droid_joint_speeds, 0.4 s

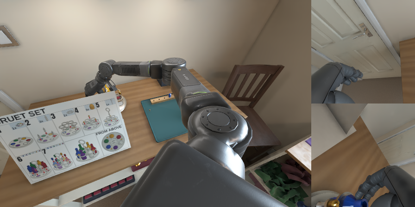R joints 77 50 -82 76 98 -46 -52, 601 -268 112, 27 -12 -96, 41 91 0, 15, tips 15 32 125, 24 61 125, 6 62 125, -10 43 56, -22 42 51. L joints 97 29 -46 78 56 -108 33, 567 211 458, 0 0 -100, -100 0 0, 96, tips 15 12 123, 21 -106 124, 4 -106 125, -13 -107 122, -28 -104 102. Torso joints 312. Base. Head -54 46. Camera 53 -66 603, 39 -56 -73, -81 -59 2

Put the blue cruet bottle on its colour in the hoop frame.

[0.08, 0.01, -0.03, 0.01, 0.05, -0.05, -0.01, 0.74, -0.001, -0.017, 0.001, 0.000, 0.017, 0.000, 0.000, 0.018, 0.001, 0.000, -0.003, 0.004, -0.001, -0.001, 0.004, 0.00, 0.00, 0.00, 0.01, 0.00, 0.00, 0.00, 0.00, 0.000, 0.000, 0.000, 0.000, 0.000, 0.000, 0.000, 0.000, 0.000, 0.000, 0.000, 0.000, 0.000, 0.000, 0.000, 0.001, 0.000, 0.000, 0.000, 0.00, 0.00]
